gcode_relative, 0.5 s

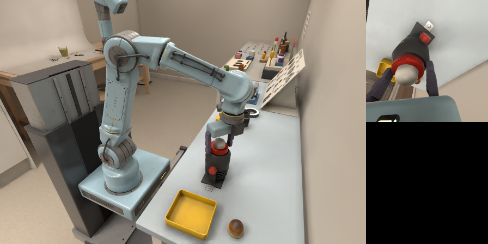R 478 84 131, 0 0 -100, 64 77 0, 72. Camera 567 -452 538, -36 77 -53, 90 43 0

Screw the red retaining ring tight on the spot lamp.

G91 G1 X-32.4 Y5.0 Z0.4 A0.0 B0.0 C55.3 S72.0
